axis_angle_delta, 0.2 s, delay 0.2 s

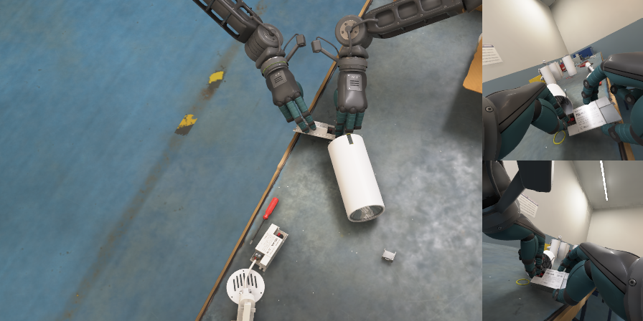R 466 197 41, 35 65 -67, 70 29 65, 34, tips 15 22 124, 24 71 125, 6 71 125, -10 43 56. L 458 269 36, 46 3 -89, -79 -45 -42, 0, tips 10 -40 124, 18 -48 125, 6 -43 74, -10 -40 66. Base. Camera 1242 498 1352, -42 -27 -87, -42 90 -8

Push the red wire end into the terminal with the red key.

right position: 0.0 0.1 0.0; rotation: 0.07 0.17 0.98 0.1; gripper: 1.9; thumb: 0.3 2.9 -0.9; index: -0.1 -1.6 -0.4; middle: 0.0 -1.3 -0.4; ring: 0.0 -0.1 0.0
left position: 0.0 -0.1 0.0; rotation: -0.57 -0.46 -0.68 0.1; thumb: 0.3 -0.2 0.0; index: 0.0 -0.5 0.1; middle: 0.0 0.0 -0.1; ring: 0.0 0.0 0.0
base: 0.0 0.0 0.0
